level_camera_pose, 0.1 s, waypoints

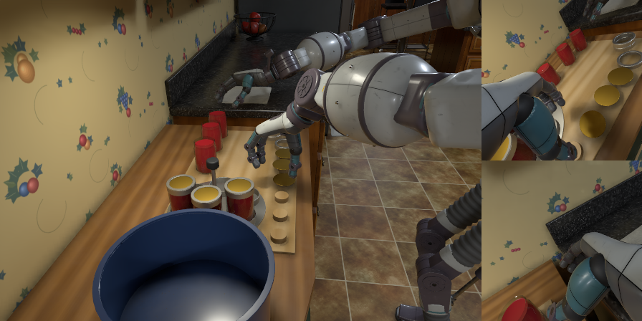R -66 445 1230, -61 58 -53, -66 0 75, 78, tips 21 9 153, 30 107 155, 6 107 154. L 72 457 765, -1 100 1, 80 2 -60, 79, tips 21 -8 153, 34 -107 155, 9 -108 155. Base. Camera 551, -2 50 87, 100 4 0
R483611558439558447434500575078t500500500i500500500m500500500 L518614441499600501580502440079t500500500i500500500m500500500 B500500500

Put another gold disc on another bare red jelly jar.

Rt501500500 L525622450498600501594502466079m500499500
